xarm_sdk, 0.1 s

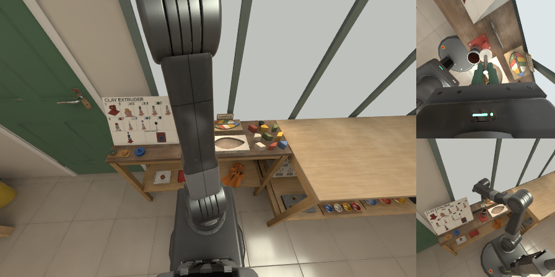R 499 47 301, 0 0 -100, 92 -40 0, 11. Base. Camera -91 -3 717, 66 -3 -75, -4 -100 0
arm.set_servo_cartesian([498.5, 47.1, 300.6, 179.8, -0.2, 66.7])
arm.set_gripper_position(86)
base.move(0.0, 0.0, 0.0)

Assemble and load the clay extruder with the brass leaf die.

arm.set_servo_cartesian([460.9, 51.8, 304.7, 180.1, -0.2, 66.7])
arm.set_gripper_position(0)
